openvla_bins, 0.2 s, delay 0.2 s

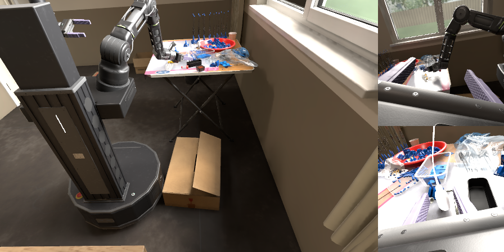R -1 -503 1514, 75 -9 65, 62 46 -64, 52. L -630 -595 1248, 100 2 -1, -2 87 -49, 110. Camera 1296, -6 -78 -62

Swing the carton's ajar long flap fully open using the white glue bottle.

128 128 128 128 128 128 122 128 128 128 128 128 128 255
